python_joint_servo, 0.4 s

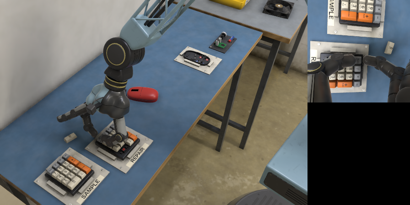R joints -13 32 22 112 21 25 1, 590 416 39, 3 41 -91, 98 15 11, 14, tips 0 -19 156, 30 123 159, 0 19 160, -30 124 157. Torso joints 433. Base. Camera 83 747 780, 47 -53 -71, -74 -67 1
arm.servo_j([-0.223, 0.562, 0.379, 1.961, 0.368, 0.429, 0.026])
arm.gripper.move(0.014)
arm.move_thumb(0.000, -0.019, 0.156)
arm.move_index(0.030, 0.123, 0.159)
arm.move_middle(0.000, 0.019, 0.160)
arm.move_ring(-0.030, 0.124, 0.157)
torso.move(0.433)
base.move(0.000, 0.000, 0.000)

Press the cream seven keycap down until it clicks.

arm.servo_j([-0.155, 0.573, 0.464, 1.968, 0.267, 0.411, 0.111])
arm.gripper.move(0.029)
arm.move_thumb(0.000, -0.032, 0.164)
arm.move_index(0.030, 0.125, 0.156)
arm.move_middle(0.000, 0.021, 0.160)
